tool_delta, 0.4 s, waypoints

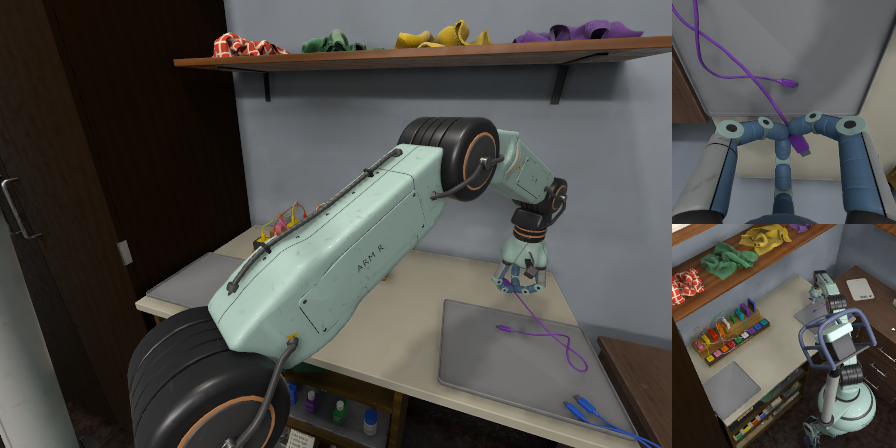R 430 438 607, 7 100 6, -62 0 78, 4, tips 0 -3 132, 13 6 133, -11 5 132. Base. Camera 551, 0 40 92, 100 0 0

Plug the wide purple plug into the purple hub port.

R518550437494483554496t500503498i494498497m505499497 B500500500
